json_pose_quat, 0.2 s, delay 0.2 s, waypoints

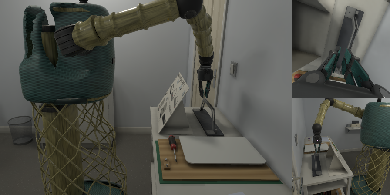R 719 134 177, 3 0 -100, 99 11 3, 16. Base. Camera 515 -1235 568, -10 95 -30, 99 11 1
{"arm": {"position": [0.719, 0.134, 0.177], "rotation": [0.010, 0.667, 0.745, 0.010], "gripper": 0.016}, "base": [0.000, 0.000, 0.000]}

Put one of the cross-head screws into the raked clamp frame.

{"arm": {"position": [0.724, 0.017, 0.179], "rotation": [0.027, 0.665, 0.746, 0.027]}, "base": [0.000, 0.000, 0.001]}
